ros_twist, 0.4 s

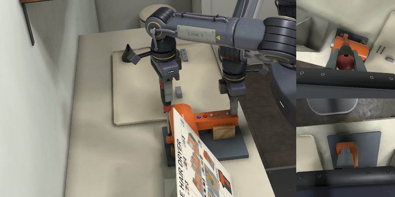R 345 101 859, 0 0 -100, 0 100 0, 0. L 555 170 1000, 1 0 -100, 24 -97 0, 31. Base. Camera 617 1322 1810, -1 -81 -58, -99 7 -9

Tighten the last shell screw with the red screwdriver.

right_twist: {linear: {x: 0.000, y: 0.000, z: 0.000}, angular: {x: 0.00, y: 0.00, z: 0.00}}
right_gripper: {position: 0.000}
left_twist: {linear: {x: -0.001, y: 0.001, z: 0.020}, angular: {x: 0.00, y: 0.00, z: 0.27}}
left_gripper: {position: 0.000}
cmd_vel: {linear: {x: 0.000, y: 0.000}, angular: {z: 0.000}}
